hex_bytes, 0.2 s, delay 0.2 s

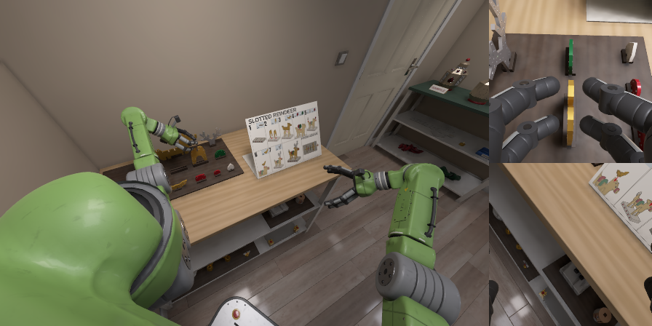R 329 539 408, -70 62 34, 19 -29 94, 126, tips 18 -74 147, 18 74 147, -18 74 147, -18 -74 147. L -252 524 652, 63 71 31, 44 0 -90, 18, tips 19 17 146, 18 -17 146, -18 -17 146, -18 16 146. Base. Head 33 45. Camera 680, 0 71 70, 100 0 0

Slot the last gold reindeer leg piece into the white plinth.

8008008008008008000008008008008008008008008008008008008007B2807883800800800DCE800800800800800800800800800800800800800800800800800
